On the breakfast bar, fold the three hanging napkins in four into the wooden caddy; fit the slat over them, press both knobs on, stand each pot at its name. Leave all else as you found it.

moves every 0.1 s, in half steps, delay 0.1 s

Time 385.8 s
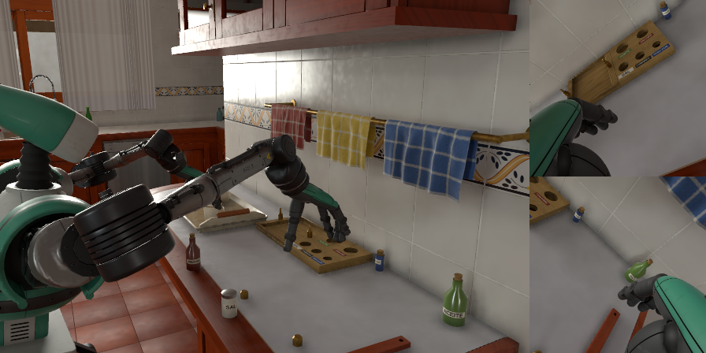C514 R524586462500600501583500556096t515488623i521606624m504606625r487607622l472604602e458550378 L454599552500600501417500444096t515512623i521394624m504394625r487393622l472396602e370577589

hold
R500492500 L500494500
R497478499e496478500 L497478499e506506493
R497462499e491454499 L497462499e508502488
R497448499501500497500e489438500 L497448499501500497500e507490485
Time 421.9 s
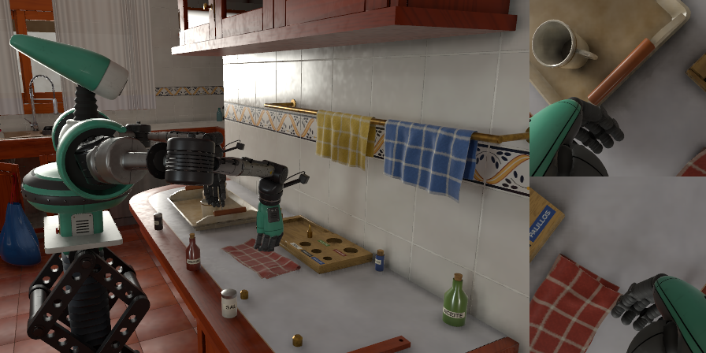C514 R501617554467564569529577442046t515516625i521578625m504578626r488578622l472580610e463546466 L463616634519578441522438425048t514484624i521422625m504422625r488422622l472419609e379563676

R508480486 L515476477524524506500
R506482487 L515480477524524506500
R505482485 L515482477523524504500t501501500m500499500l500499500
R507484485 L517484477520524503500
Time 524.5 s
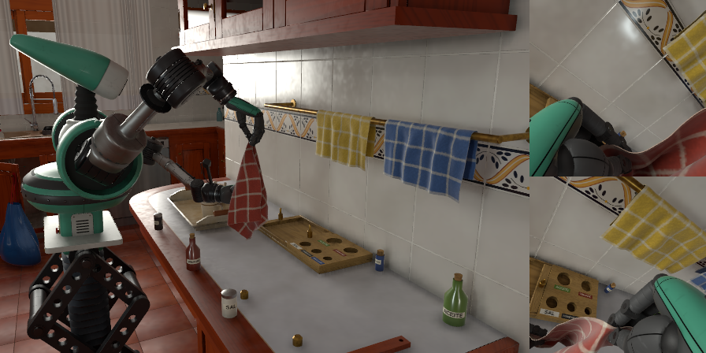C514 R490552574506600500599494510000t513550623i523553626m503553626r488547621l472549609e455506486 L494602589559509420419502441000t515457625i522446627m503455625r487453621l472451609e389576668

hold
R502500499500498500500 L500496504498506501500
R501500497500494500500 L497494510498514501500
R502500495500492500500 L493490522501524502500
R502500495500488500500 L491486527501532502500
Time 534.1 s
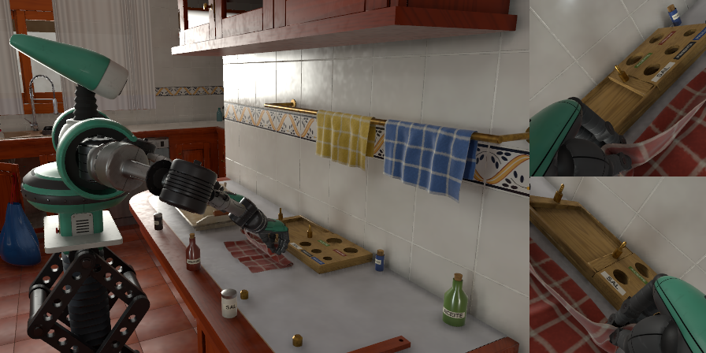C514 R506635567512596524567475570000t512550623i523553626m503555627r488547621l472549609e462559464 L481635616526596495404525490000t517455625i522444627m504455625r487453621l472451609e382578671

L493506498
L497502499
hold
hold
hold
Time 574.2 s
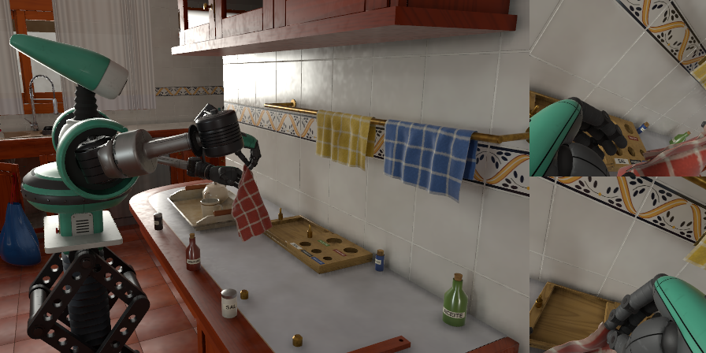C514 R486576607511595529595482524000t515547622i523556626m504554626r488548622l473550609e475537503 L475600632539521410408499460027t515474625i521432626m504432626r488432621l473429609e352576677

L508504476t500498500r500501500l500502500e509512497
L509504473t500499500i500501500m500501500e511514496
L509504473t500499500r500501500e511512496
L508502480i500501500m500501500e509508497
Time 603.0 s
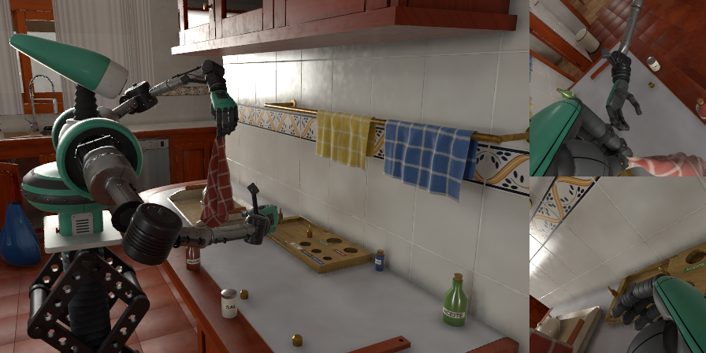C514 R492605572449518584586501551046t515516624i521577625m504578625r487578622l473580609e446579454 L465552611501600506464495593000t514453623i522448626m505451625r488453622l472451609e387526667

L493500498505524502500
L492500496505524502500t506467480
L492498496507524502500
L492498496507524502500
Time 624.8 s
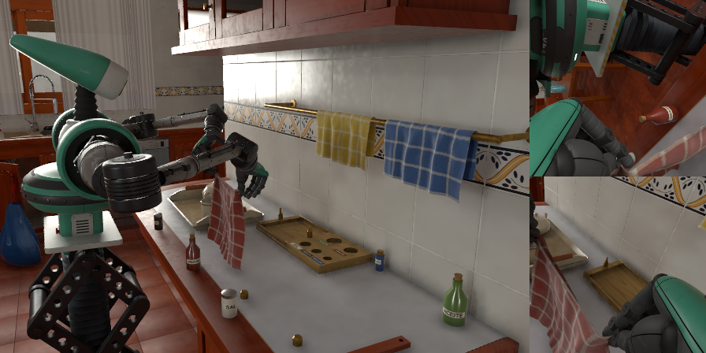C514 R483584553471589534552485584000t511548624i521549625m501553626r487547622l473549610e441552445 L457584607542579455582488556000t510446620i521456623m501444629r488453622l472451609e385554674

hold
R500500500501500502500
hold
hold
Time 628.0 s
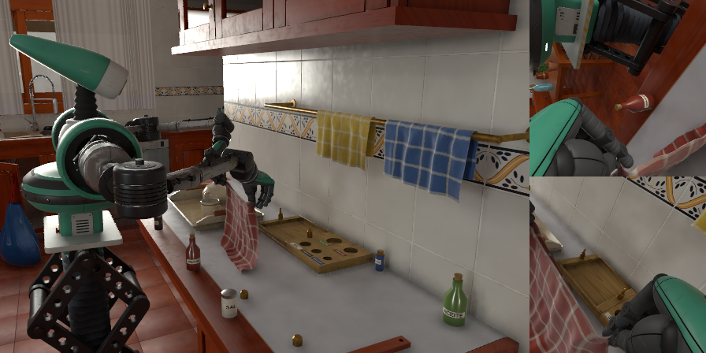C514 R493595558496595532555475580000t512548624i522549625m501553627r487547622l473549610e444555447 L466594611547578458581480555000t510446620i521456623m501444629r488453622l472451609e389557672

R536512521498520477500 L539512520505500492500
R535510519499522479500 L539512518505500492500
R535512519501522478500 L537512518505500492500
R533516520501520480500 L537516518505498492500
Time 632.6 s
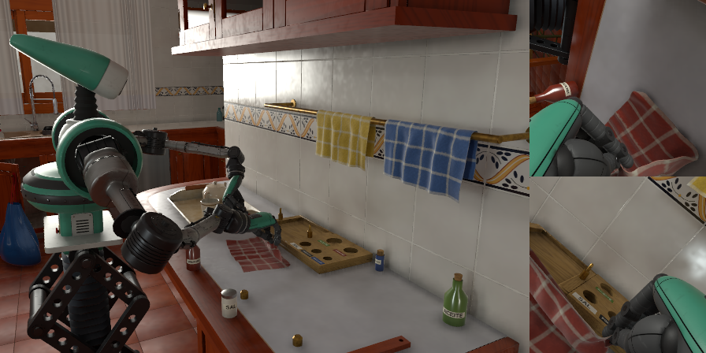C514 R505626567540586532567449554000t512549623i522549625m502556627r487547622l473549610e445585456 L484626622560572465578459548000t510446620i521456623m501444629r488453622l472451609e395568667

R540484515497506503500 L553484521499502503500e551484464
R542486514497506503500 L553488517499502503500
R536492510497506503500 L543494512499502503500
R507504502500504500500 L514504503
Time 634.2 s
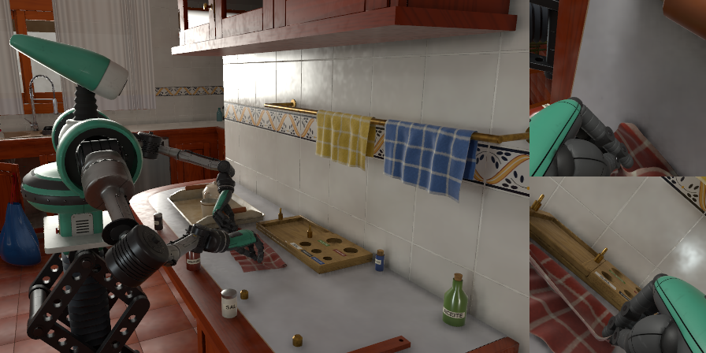C514 R491640563544585531568447550000t512549623i522549625m503556628r487547622l473549610e437591455 L473640620560571465578456545000t510446620i521457623m501444629r488453622l472451609e389572670

R488512496 L486512497
R495506498
hold
hold
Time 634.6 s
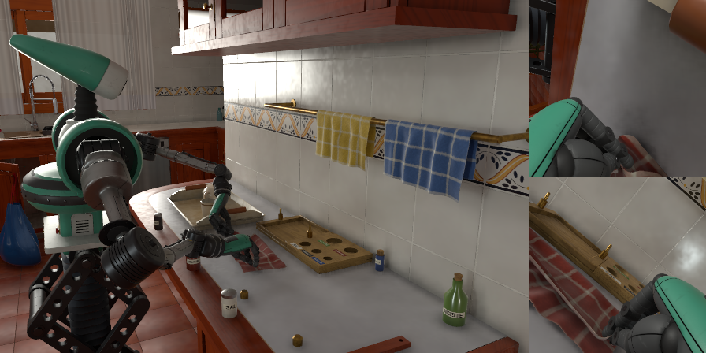C514 R489643562543585531568447550000t512549623i522549625m503556628r487547622l473549610e436592454 L470642619560571464578456545000t510446620i521457623m501444629r488453622l472451609e387573670

hold
R498500501499500503500 L497500499498500501500
R497502499 L497502499497500503500
R495502498496500506500 L495504498498500505500
R494504496495500508500t508534480i497478489 L495504498496500508500
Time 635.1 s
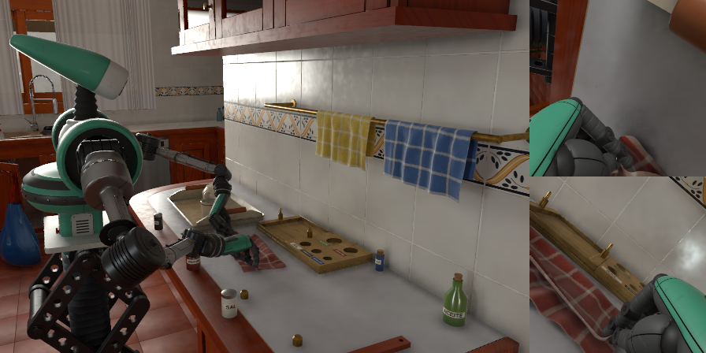C514 R489643562543585531569448550000t512549623i522549625m503556628r487547622l473549610e436592454 L470642619559572464579458545000t510446620i521457623m501444629r488453622l472451609e387574670

R495502498493500509500t506524487i498486493m502487493r500503500l499502500 L495504498496500508500t508483490i499509495m503514492r499497500l500497500
R497500499493500509500t504507497i499494498m502491496r500504500l499504500 L497500499496500506500t506498499i500500499m503510495
R500498500493500509500t504488501i500506500m501500497r501506499l500507500 L497498499496500506500t506515504i501488502m502500497r500492500l500489501
R500498500495500508500t505491501i502503500m502495497r500504500l500505500 L498498501495500508500t506514505i501490503m503505497r500496500l500496500
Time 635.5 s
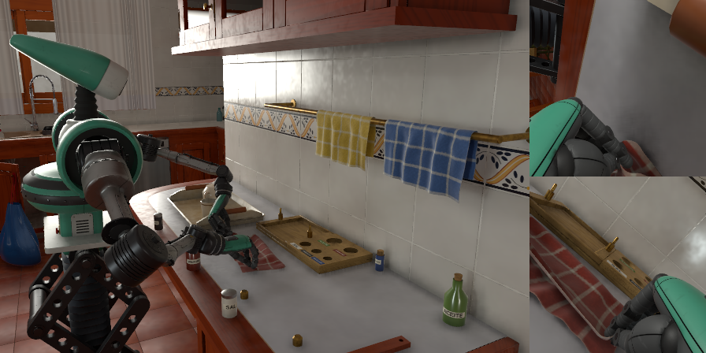C514 R487644562537589527572454552000t510549623i519551626m503557628r487549622l472551610e437591454 L469643619556574462581463546000t510447620i520456623m502443629r487451622l472449609e388574670

R500498500495500508500t505484501i500510499m501501497r500508500l500507500 L500500500495500508500t506522505i501484503m502500496r500492500l500493500
R500498500493500509500t505490501i500505499m501498498r500504500l500503500 L500500500496500508500t507522506i501484504m502504496r500497500l501499499
R500498500493500509500t502490501i500508500m500506500r500508500l500506500 L500500500496500508500t509530506i501477504m501499496r500492500l500494499
R500498500495500508500t500497501i500504501r500505500l500505500 L500498500496500508500t511526505i500478505m501502497r500497500l500497500
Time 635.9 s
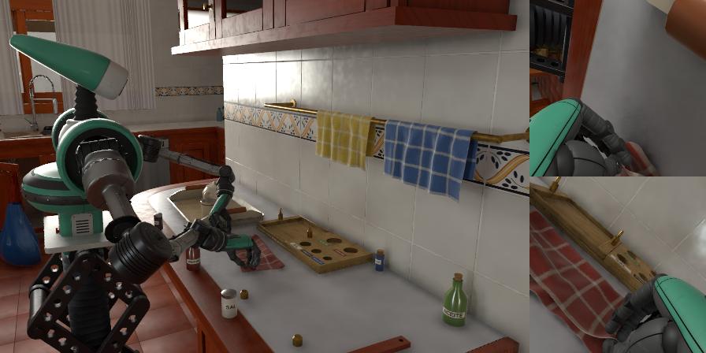C514 R487644562531592522575462554006t516535624i521557625m504556624r488557621l472558610e440590455 L469643619552575459582469547000t510453621i521452622m504440626r487444621l472442610e389575668

R501498502495500508500t499494500i500508501m500510501r500509500l500509500 L502498499496500506500t502510500i500491500m500493500r500493500l500492500
R501498502493500509500t499499500i500502500m500504500r500503500l500504500 L502498499496500506500t497497499i500501500m499495502r500496500l500495500
R503498501493500509500t499494500i500507500m500508500r500507500l500508500 L500498500495500508500t496498499i500499499m499491502r500491500l500491500
R503496501495500508500t499499500i500501500m500502500r500502500l500502500 L500498500495500508500t497498499i500501500m499495501r500495500l500496500
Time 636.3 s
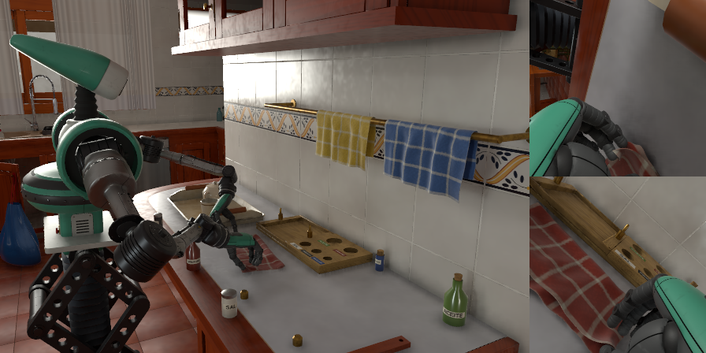C514 R487643562525595518577469556020t516529624i521564625m504564625r488564621l472566610e442589456 L469643618548577457584475548026t518476625i521432626m505438624r487437621l472435609e391576667

R502496499496500506500t500493500i500507500m500507500r500507500l500507500 L500498500496500506500t499505500i500494500m500491500r500492500l500492500
R500498500496500506500t500490500i500510500m500510500r500510500l500510500 L500498500t499510500i500490500m500488500r500489500l500489500
Rt500487500i500513500m500513500r500512500l501512499 L501498502501500502500t500512500i500488500m500488500r500488500l500488500
Rr500509500l500509499
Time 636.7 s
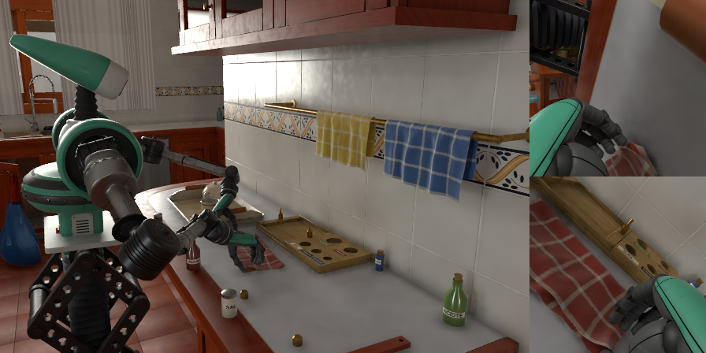C514 R487643562520597515578475557033t515523625i521571625m504571625r488572621l472574610e443589457 L469643618544577455585480549036t515478625i521428626m504427625r487427622l472425609e393576666

L500500500
R500498500l500502500
Rt500499500
hold
R500496500 L498496501
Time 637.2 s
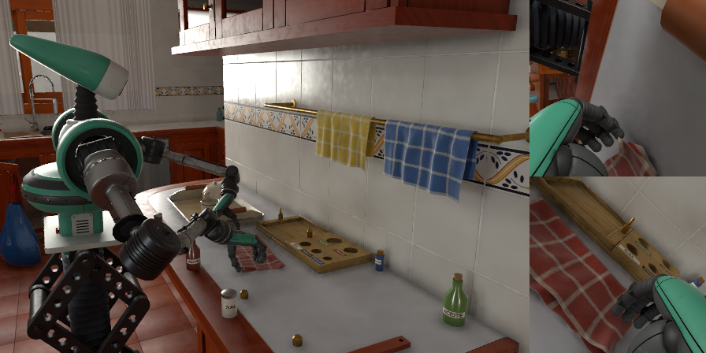C514 R487643562520597514578476557051t515514625i521580625m504580625r488580621l472583609e443589457 L469643619544578455585480549052t515487625i521420626m504420625r487419621l472418609e393576666

R500490500 L498490501498500501500
R500478500 L500478500e500486504
R500464500499500503500 L500464500499500503500e500478506
R497454499497500503500 L497454499
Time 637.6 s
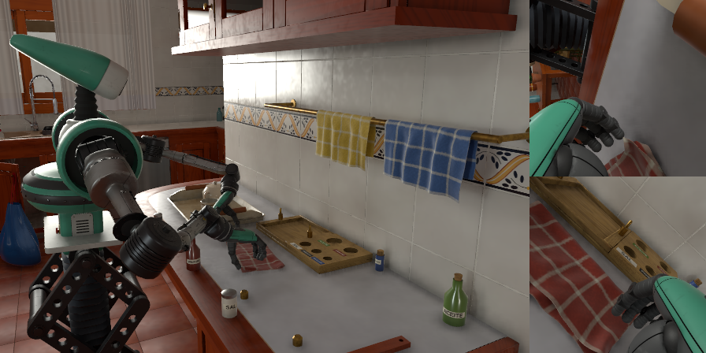C514 R487640562520597514579476557051t515513625i521580625m504580625r488580621l472583609e444588457 L469640619544578455585481549052t515487625i521420626m504420625r487419621l472418609e393575666

R497452499497500503500 L497452499499500503500
R498458501 L499458498
R498472501499500503500 L500472500499500503500
R500484500 L500484500
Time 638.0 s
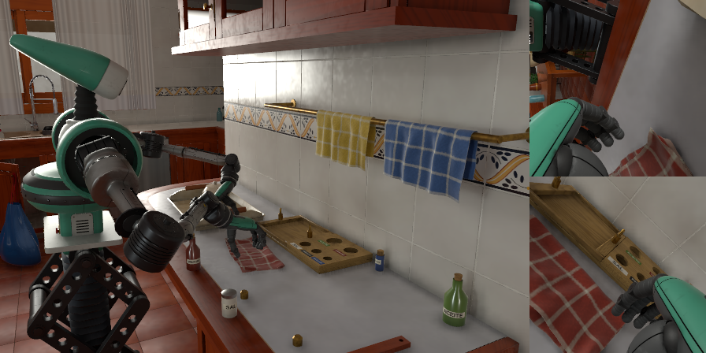C514 R487631562518598513579478557051t515513625i521580625m504580625r488580621l472583609e446584456 L468631618543578454585482549052t515487625i521420626m504420625r487419621l472418609e392571668

hold
hold
hold
R501498497 L499498498501496502500
R504496492501502502500l500499500 L501494497503488503500t500499500i500501500m500501500r500501500
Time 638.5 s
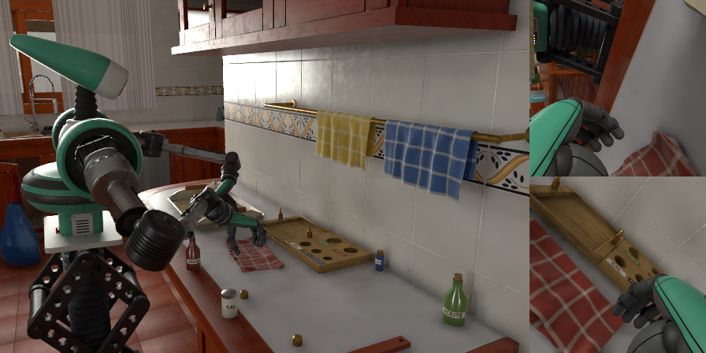C514 R487630562517598512579479557051t515513625i521580625m504580625r488580621l472583609e446584456 L468629618542578454585483549052t515487625i521420626m504420625r487419621l472418609e392570668

R509492484502502506500 L504490494506478504500
R512490476503504507500t500501500i500499500 L507486491509468507500l500501500
R514488474505506507500m500499500 L508484486510464509500e491480510
R514488474505506507500m499500500r500499500 L508484486510462509500t500499500i500501500r500501500e493478509
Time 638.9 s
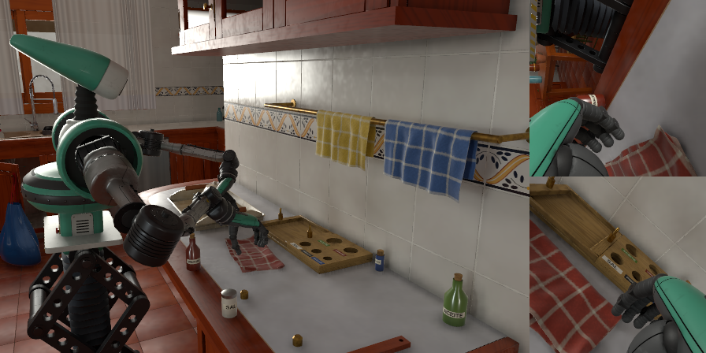C514 R488629559514598513581481556051t515514625i521580625m504580625r488580621l472582609e446580454 L469628618545581464578484561051t515486625i521421626m504421625r487420622l472418609e391569669

R514490474503504507500m500499500 L508484488507462508500m500501500e494482507
R514488474503504507500l500499500 L510486488507464508500r500501500l500501500e497486503
R512490476505506509500m500499500 L510486488507466508500t500499500m500501500e503484501
R512490476505506509500m500500501r500499500 L509488484505466509500i500501500r500501500l500501500e504484500
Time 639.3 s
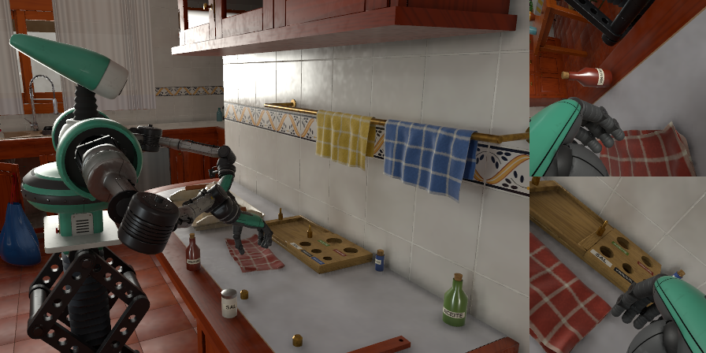C514 R491626553510598515583483552050t515514625i521579625m504580625r488580621l472582609e445571450 L471625616548586482559483579049t515485625i521421626m504421625r487421622l472419609e390565671

R512490476505506509500t500505500i500497500m500499500 L512488485503466509500t500495499i500504499m500502499
R512492476503506507500t500501500i500499500l500499500 L513490484503466509500t500498500i500502500m500502500r500502500l500501500
R511494479503506507500 L513492484503468507500t500496500i500502500
R511494479505506507500t500499500m500499500 L513494484500468506500t499501500m500499500l500502500
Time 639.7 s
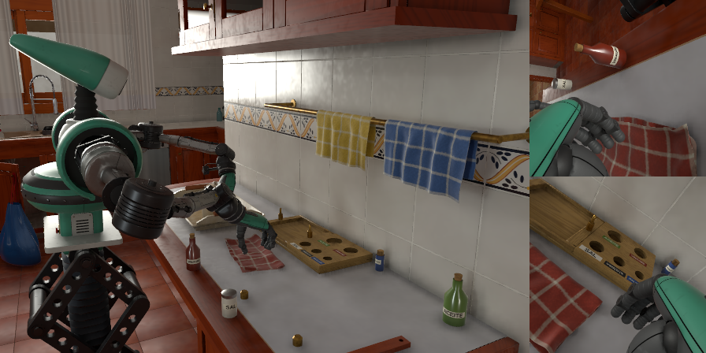C514 R493625548505598519587487548046t515517625i521578625m504579625r488579621l472581609e444564447 L474623613544590497539484590044t516482624i521424625m504423625r487422622l472420609e391562670

R511496479505504509500 L512496485500468506500i500500499m500501500
R510496481505504509500t500501500i500499500r500499500 L513496484498470507500t500501500i500500499r500501500
R510498481505506509500 L513496484496470506500i500499500e512490493
R510500481505506509500l500499500 L515498484496470506500e512490493
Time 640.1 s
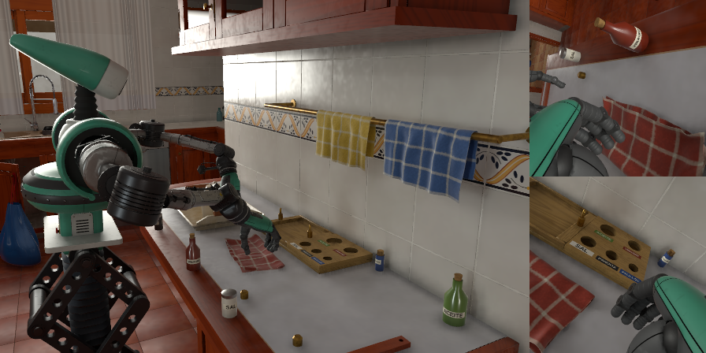C514 R495624544500598522589490545047t515516625i521578625m504578625r488579621l472580609e443557446 L476622610540592507518485597044t515483624i521424625m504424625r487423622l472421609e394560669

R509500479505506509500m500499500 L515498484496470506500t500495500i500502501m500501500e512488493
R509500479505506507500t500501500r500499500 L517500483494468507500t500499500i500502500r500501500l500501500e512490493
R510500481505506507500 L516498481494466507500t500496500m500501500
R509500484505506509500i500499500 L518500480495466508500t500501500r500501500
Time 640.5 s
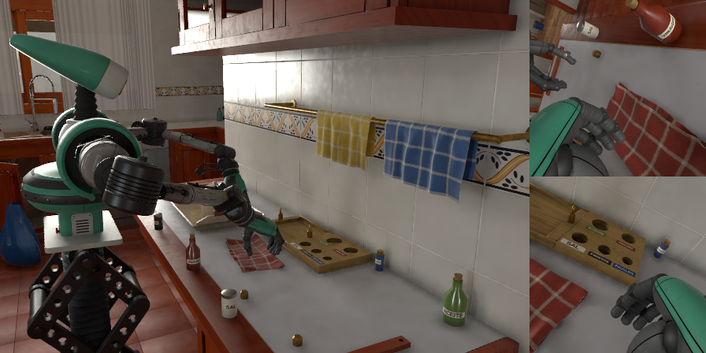C514 R497624540495596526591494540045t515517625i521577625m504577625r488578621l472580609e441552445 L480622607533594512497489599040t515480624i521425626m504425625r487424622l472422609e396558668

R508498482506506511500 L519500478493466509500
R508500482507506508500t500501500l500499500 L519502478493464509500t500501500m500501500r500501500l501501500
R508500482507508508500t500501500m500499500 L519500478493464509500
R509500484505508509500i500499500r500499500 L519498478492462507500r500501500l500502500
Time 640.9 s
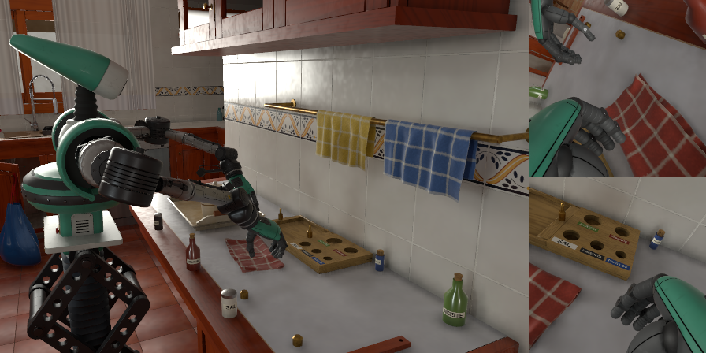C514 R499624537490595531593498536044t515517625i521576625m504577625r488577622l472579609e440548445 L483622603523596514472492596040t515481624i521426625m504425625r487425622l472423609e400557665

R507500485505506509500 L519500478494462507500t500495500i500503500m500501500l500501500
R507500485507506508500 L521502475494464507500t499500500i500499500m501500500r500501500l500501500e524482478
R507500485507508508500 L521500477494464507500t500496500i500502500m500501500e522480479
R508500486507508508500m500499500l500499500 L521500475492464507500t500500499i499500500r500501500l500501500e525486476
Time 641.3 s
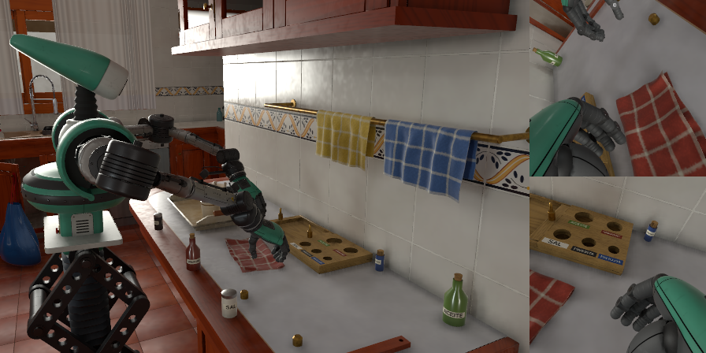C514 R501624534486592536595502531043t515518625i521576625m504576625r488577622l472579609e439545445 L487623598514598515448495585036t515478624i521427625m504426625r487426622l472424609e405554661

R508500486507506508500 L519502476494464507500t500501500i500501500r500501500
R506498487507506506500t500501500i500499500r500499500 L521500475493466505500t500501500r500501500l500501500
R504500488505506507500 L519502478495466504500i500501500m500501500
R505500490507508506500l500499500 L519504478494466502500i500499500m500499500r500501500l500501500
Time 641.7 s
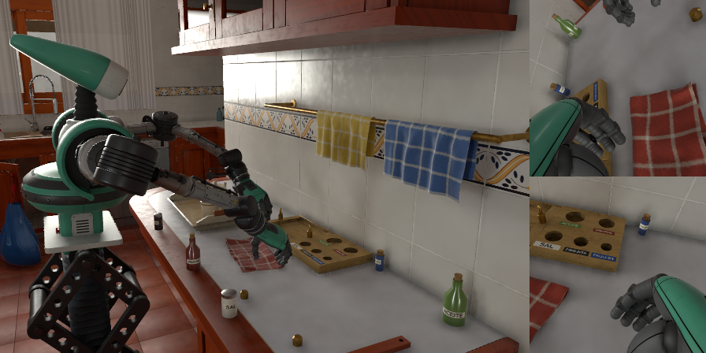C514 R502624531483590541596506527042t515518625i521575625m504575625r488576622l472578609e439543445 L491623593506599513428496569037t515479624i521427625m504427625r487427622l472425609e410551656

R505500490507508506500 L519504476496468501500t500496500i500502500m500501500
R505500490507506506500t500501500i500499500r500499500 L519504476496468501500t500499500m500501500r500501500l500501500
R503502490507506506500m500499500 L521506475496466501500t500496500
R504502492506508504500m500499500 L520510473496466501500t500501500m500501500r500501500l500501500e522496466
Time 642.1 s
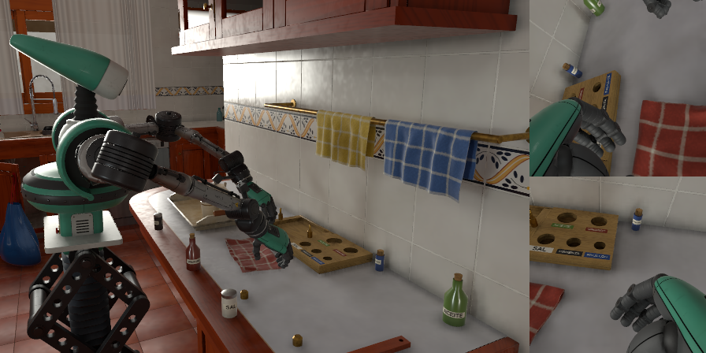C514 R503624529481587546597509522041t515519625i521575625m504575625r488576622l472577609e438542445 L495624588502599510414496551033t515476624i521429625m504428625r487428622l472426609e414551650

R504502492506508504500 L520512473496468500500m500501500
R504502492507508506500m500499500l500499500 L519512476496466500500t500501500m500499500r500501500l500501500
R504504492508506505500 L519516476496464500500m500501500
R504504492508506504500t500501500i500499500r500499500 L518518474496464500500m500499500r500501500l500501500
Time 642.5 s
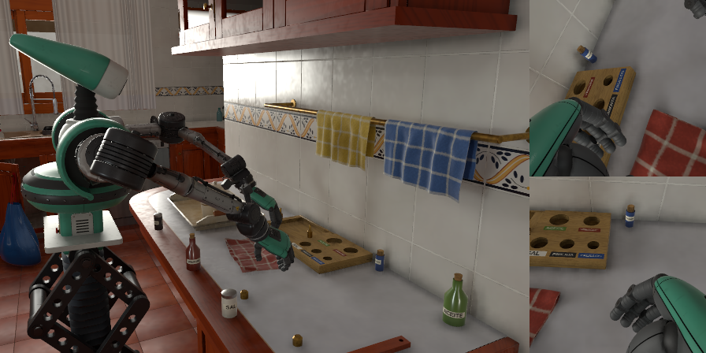C514 R504624528480584551598512518039t515519625i521574625m504574625r488575622l472577609e438541444 L500626583499600507404497528033t515477624i521429625m504429625r487429622l472427609e419552643

R504504492506508504500 L519520471497464499500t500496500i500502500m500501500
R502504493506508504500l500499500 L519520471497464499500t500499500m500502500r500501500l500501500
R500504494508508504500 L519522471497464499500t500496500m500502500e517534453
R500504494508508504500t500501500i500499500r500499500 L520522473497462497500t500501500r500501500l500501500e513552455
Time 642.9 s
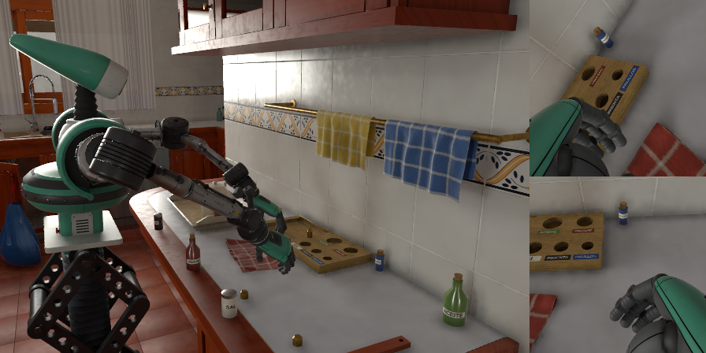C514 R504625527480580556598515513038t515520625i521573625m504574625r488574622l472576609e438541444 L504630577498600504400498502030t515474624i521431625m504429625r487430621l472428609e423556634

R500504496508508504500m500499500 L520524473497460497500m500501500e509562450
R501504497508508504500 L519522476497462497500e507558444
R501504497505506502500 L514518480499472498500e502544452
L508512486499482498500e501528468
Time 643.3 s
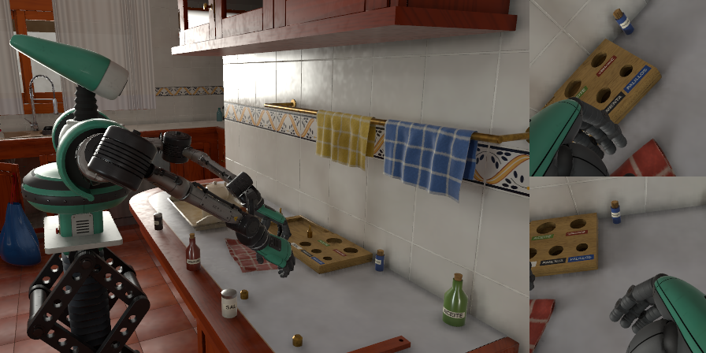C514 R505626526482577562598516508036t515521625i521572625m504573625r488573622l472576609e437540444 L508635571499600501403499475029t515475624i521431625m504431625r487431621l472428609e425567624

hold
hold
hold
hold
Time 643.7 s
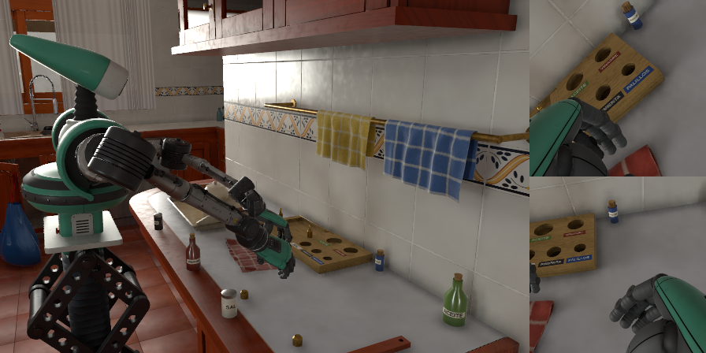C514 R505626525482576563598517507036t515521625i521572625m504573625r488573622l472576609e437540444 L509637569500600500406500467029t515475624i521431625m504431625r487431621l472428609e425571619

L502506499
L504514500e495518493
L508526504500502500500t500499500e492532490
L508534505e491536486
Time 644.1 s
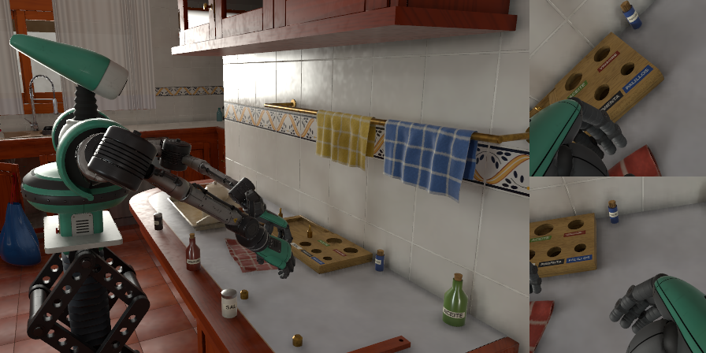C514 R505626525482576563598517507036t515521625i521572625m504573625r488573622l472576609e438540444 L510638569500600500405500468029t515475624i521431625m504431625r487431621l472428609e425572619

L506534504e493532488
L503528501e494526489
L500522500e493522494
L500516500e493516494
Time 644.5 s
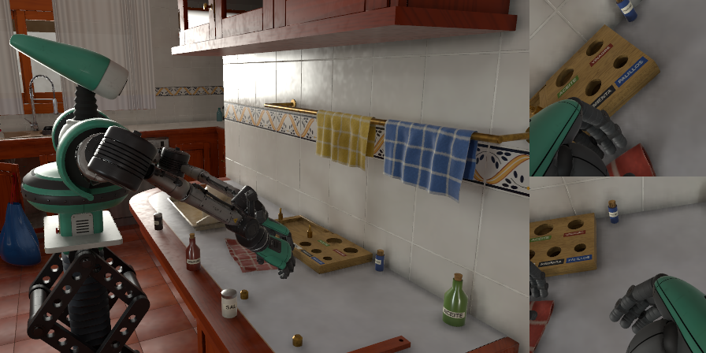C514 R505626526482576563598517507036t515521625i521572625m504573625r488573622l472576609e438541444 L511645570500600500405500468028t515475624i521431625m504431625r487431621l472428609e423579616

L500508500e496510495
L500504500
hold
hold
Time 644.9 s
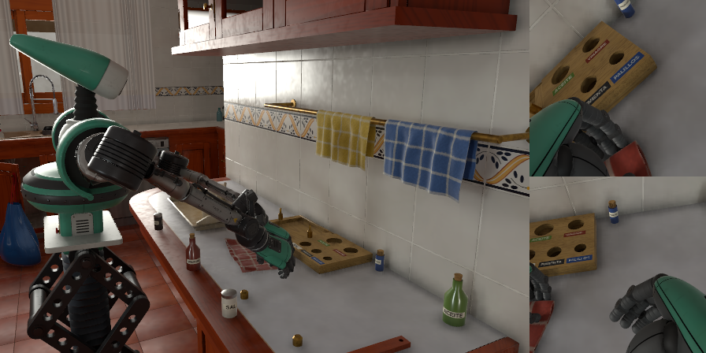C514 R505626526482576563598517507036t515521625i521572625m504573625r488573622l472576609e438540444 L511647570500600500405500468028t515474624i521431625m504431625r487431621l472428609e422581615

L500504500t500501500
R500500500 L500506500t500498500i500502500m500502500r500502500l500503500
L498508501t500497500i500501500m500501500r500505500l500506500
L496506500t501489498i500505499m500502499r500505500
L494508500t503477493i500512497m500505498r500504500
L494506500t504466486i499518494m500509497r500503500l500502500
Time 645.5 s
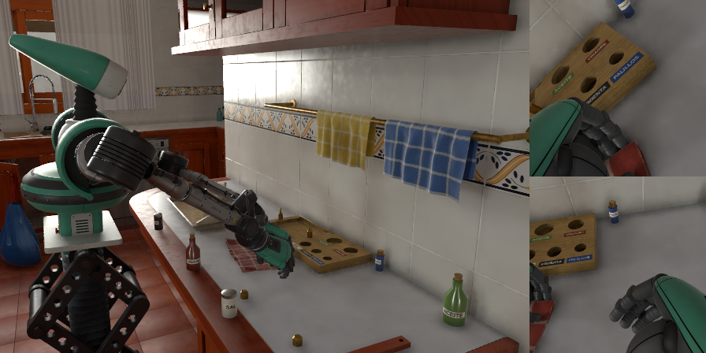C514 R505626525482576563598517507036t515521625i521572625m504573625r488573622l472576609e438540444 L511647570500600500405500469024t515472624i521433625m504433625r487435621l472433609e422581615

L493504498t504471486i499516494m500509497l500502500
Lt502481490i499513495m500508498r500503500l500503500
L494502500t503481490i500515495r500503500l500503500
L494502500i500516495m501506499r500503500l501503500
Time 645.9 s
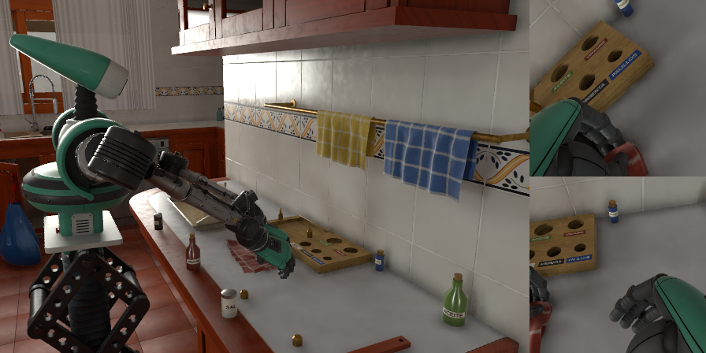C514 R505626526482576563598517507036t515521625i521572625m504573625r488573622l472576609e438540444 L510647570500600500405500468000t516453619i520440623m504440622r487438621l472436609e422582616

L493504498t503480489i500517494m501507498r500503500l501503500
L493504498t502480489i499518494m500507498r500503500l500503500
L493504498t502479489i499518493m500507498r500503500l500503500
L493504498i499519493m500507498r500503500
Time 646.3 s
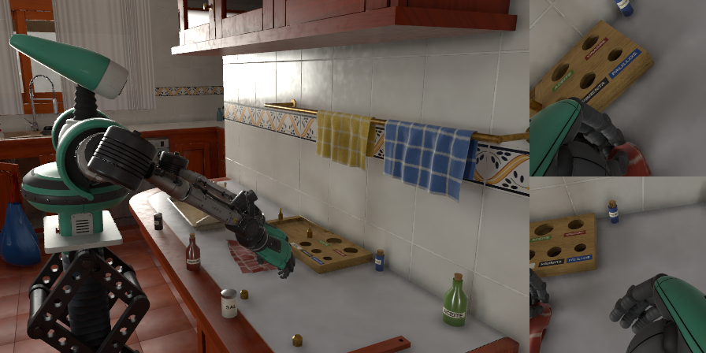C514 R505626526482576563598517507036t515521625i521572625m504573625r488573622l472576609e438540444 L509647569500600500405500468000t517452619i521440624m504442623r487442622l473440609e422582617

Lt503478488i499520492m501507497l500502500
L493504498i499521492m501507497r500502500l500502500
Lt503478487m501507497r500502500l500502500
Li499522492l500502500
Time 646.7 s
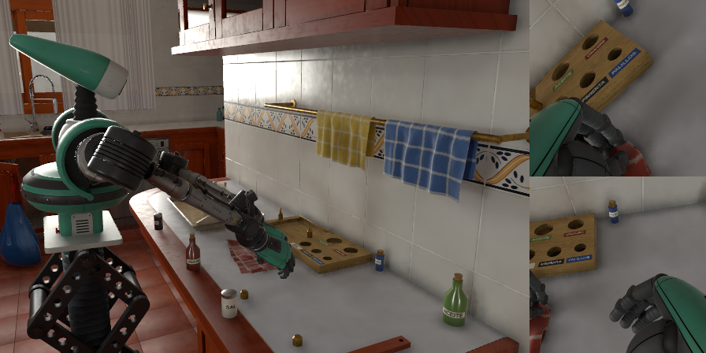C514 R505626525482576563598517507036t515521625i521572625m504573625r488573622l472576609e438540444 L508647569501600500405501468000t517451619i521440625m504444623r487445622l472443609e422582618

Lt502477487m500508497
L498506501i499522491r500501500l500501500
Lt503476486i501523491r500501500l500501500
Lm501507497
